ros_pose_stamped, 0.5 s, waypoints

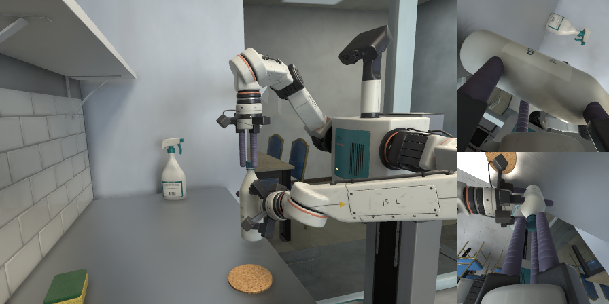R 580 184 238, 0 0 -100, 96 -27 0, 23. L 574 155 99, 25 -91 -34, 56 -15 81, 88. Camera 787 852 382, -21 -96 -16, -97 22 -4
right_pose: {position: {x: 0.5797, y: 0.1845, z: 0.2382}, orientation: {x: -0.797, y: -0.604, z: 0.000, w: 0.000}}
right_gripper: {position: 0.0226}
left_pose: {position: {x: 0.5738, y: 0.1549, z: 0.0990}, orientation: {x: 0.756, y: 0.316, z: -0.074, w: 0.569}}
left_gripper: {position: 0.0884}

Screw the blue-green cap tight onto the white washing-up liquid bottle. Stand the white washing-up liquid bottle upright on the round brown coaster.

right_pose: {position: {x: 0.5791, y: 0.1854, z: 0.2366}, orientation: {x: -0.961, y: -0.277, z: 0.001, w: -0.001}}
right_gripper: {position: 0.0168}
left_pose: {position: {x: 0.5733, y: 0.1557, z: 0.1010}, orientation: {x: 0.755, y: 0.315, z: -0.073, w: 0.570}}
left_gripper: {position: 0.0830}
